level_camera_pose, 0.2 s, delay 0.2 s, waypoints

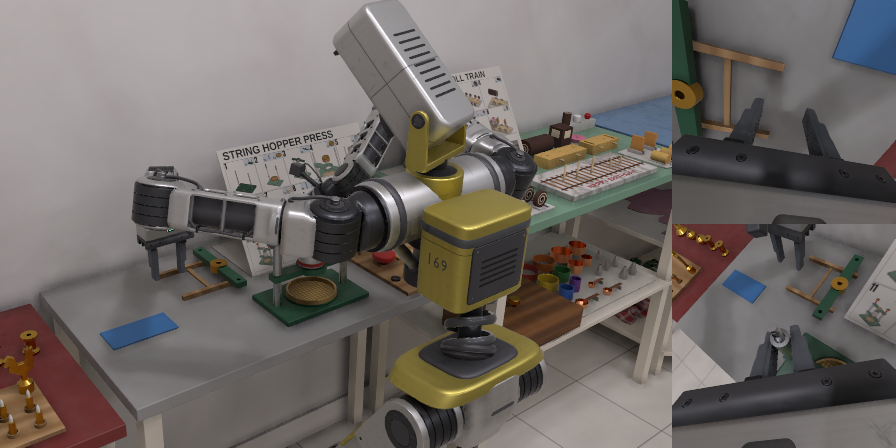R -107 683 1403, -74 67 9, 12 0 99, 17. L -342 795 1465, 0 100 0, -79 0 -62, 50. Base. Camera 854, 1 42 91, 100 -3 0
R473671601426567509512500599017 L415699616500600500421500438050 B500500500

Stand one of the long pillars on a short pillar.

R473671601426567509512500599042
